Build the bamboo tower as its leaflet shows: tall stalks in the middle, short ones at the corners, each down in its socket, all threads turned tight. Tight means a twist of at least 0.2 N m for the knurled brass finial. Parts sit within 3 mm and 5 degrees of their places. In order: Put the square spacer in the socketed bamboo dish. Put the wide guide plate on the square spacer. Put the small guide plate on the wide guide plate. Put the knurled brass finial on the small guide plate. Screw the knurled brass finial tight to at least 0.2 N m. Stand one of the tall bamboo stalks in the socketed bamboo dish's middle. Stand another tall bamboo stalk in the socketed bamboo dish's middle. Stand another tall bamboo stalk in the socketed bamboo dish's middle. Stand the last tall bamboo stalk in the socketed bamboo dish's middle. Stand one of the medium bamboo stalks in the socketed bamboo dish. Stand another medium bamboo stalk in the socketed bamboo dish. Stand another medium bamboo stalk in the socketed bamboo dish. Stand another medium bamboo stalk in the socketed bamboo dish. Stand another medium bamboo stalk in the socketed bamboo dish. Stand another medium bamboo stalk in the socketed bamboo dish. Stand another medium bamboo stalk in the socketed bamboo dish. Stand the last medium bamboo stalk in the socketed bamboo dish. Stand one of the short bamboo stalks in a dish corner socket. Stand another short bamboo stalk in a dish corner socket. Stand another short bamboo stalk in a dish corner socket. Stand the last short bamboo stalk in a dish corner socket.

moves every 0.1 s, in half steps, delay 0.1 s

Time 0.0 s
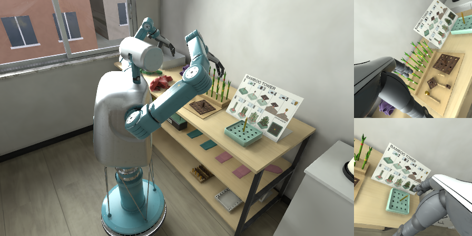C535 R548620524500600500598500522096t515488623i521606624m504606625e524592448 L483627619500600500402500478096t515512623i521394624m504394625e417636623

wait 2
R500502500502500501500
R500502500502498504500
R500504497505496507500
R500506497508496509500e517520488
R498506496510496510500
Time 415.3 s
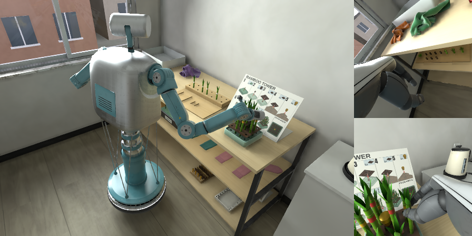C535 R614675505512571569599496487001t516536624i517557625m506545562e519674473 L380705682500600500494500400013t515473624i515433625m506457574e334670601

R500512500
R500512500
R500512500
R502512501
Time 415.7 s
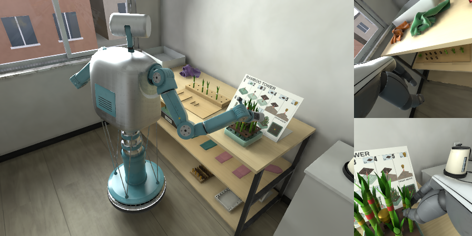C535 R614677505512571569599496487000t516536624i517557625m506545562e519675474 L380705682500600500494500400013t515473624i515433625m506457574e334670601

R502510501
R500510500
R500512500
R500512500
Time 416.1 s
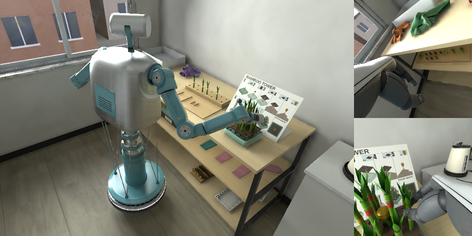C535 R614680506512571569599496487000t516536624i517557625m506545562e518675474 L380705682500600500494500400013t515473624i515433625m506457574e334670601

R500512500500500503500
hold
R500504500
R500500500
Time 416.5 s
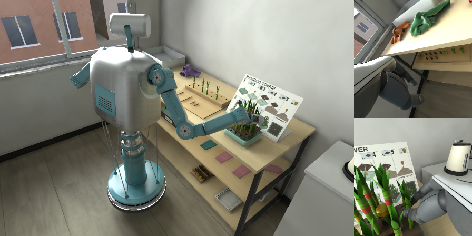C535 R615681506511571569599498487000t516536624i517557625m506545562e518676475 L380705682500600500494500400013t515473624i515433625m506457574e334670601

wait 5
Rt501506498i500495498
Rt499500500i500499500
Rt500499500i500501500
Rt500498500i500501500
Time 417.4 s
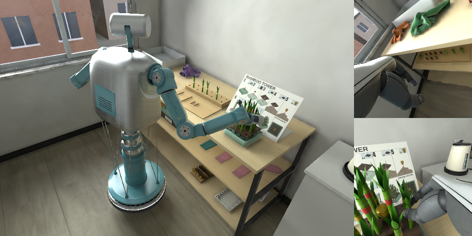C535 R614681506511571569599498487002t516535625i516558626m506545562e518676475 L380705682500600500494500400013t515473624i515433625m506457574e334670601

Rt500498500i500502500
Rt500497500i500503500
Rt500494500i499507500m500499504
hold
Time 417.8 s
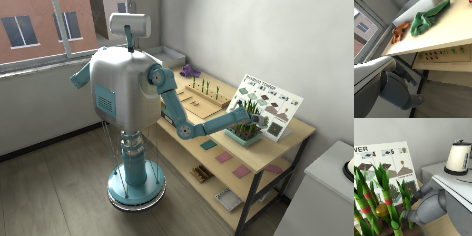C535 R614681506511571569599498487006t516532625i517561626m506545562e518676475 L380705682500600500494500400013t515473624i515433625m506457574e334670601

Rm500499508
Rm500500504
Rm500500502
Rm500500502
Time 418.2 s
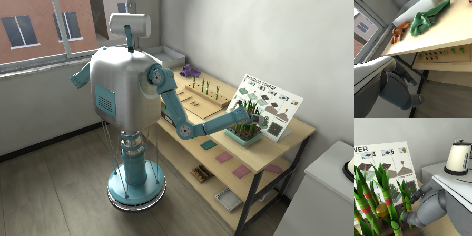C535 R614681506511571569599498487012t516528625i516566626m506544569e518676475 L380705682500600500494500400013t515473624i515433625m506457574e334670601

R499494494
R498486483m500500502
R496474471m500500502
R493460458m500500502
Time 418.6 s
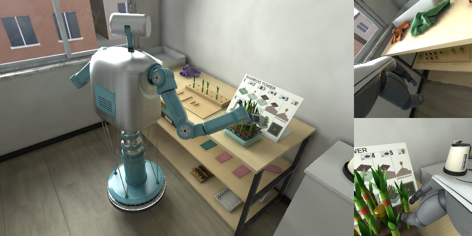C535 R614679503511571569599498487013t516527625i516567626m506544571e518675474 L380705682500600500494500400013t515473624i515433625m506457574e334670601

R484444463496500502500m500500502
R467424483493500505500m500500502
R450424513491502508500
R435444545490502510500
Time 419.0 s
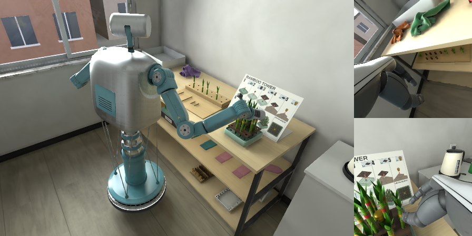C535 R609666498510574567599499487012t516527625i516566626m507544573e519671469 L380705682500600500494500400013t515473624i515433625m506457574e334670601

R425468568488500511500
R424486580488500511500
R430504588490500510500
R439520592490500510500
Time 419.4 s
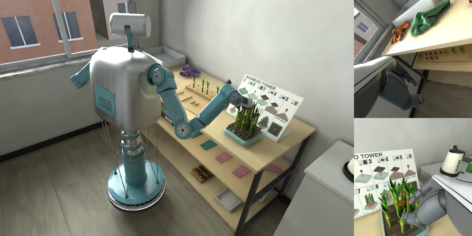C535 R593660512505580560599505485012t516527625i516566626m507544574e516670467 L380705682500600500494500400013t515473624i515433625m506457574e334670601

R448536594490500510500
R459546593492500509500
R472552594495500506500
R486558592496502505500
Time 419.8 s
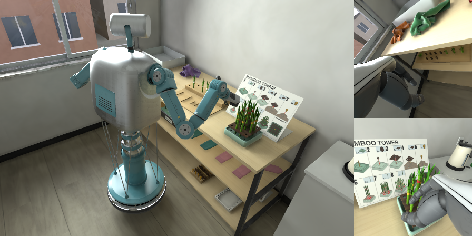C535 R583669531501584554598510484012t516527625i516566626m507544574e516671468 L380705682500600500494500400013t515473624i515433625m506457574e334670601

R500560594496502505500e536496522
R515556595e548494530
R519548596500502500500
R511536603503502497500
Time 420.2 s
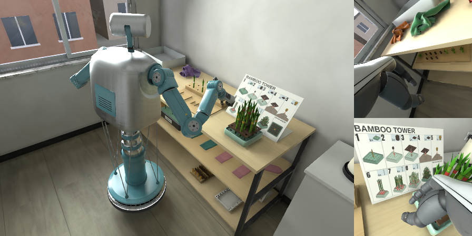C535 R583681551499586552598512482013t516527625i516566626m507544574e524671473 L380706682500600500494500400013t515473624i515433625m506457574e334670601

R497522607504502495500
R482510607507502495500
R469500607509504495500
R462492606511502493500
